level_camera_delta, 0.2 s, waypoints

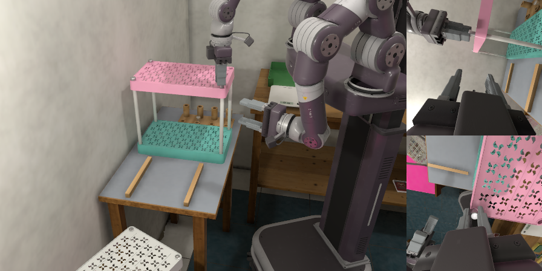R 54 487 1148, 0 100 0, -16 0 99, 17. L 121 530 1005, -83 -2 56, -2 100 1, 54. Base. Camera 819, 0 52 85, 100 1 0

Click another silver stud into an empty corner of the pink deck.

R500511500500500500483 L500500501501501499500 B500500500
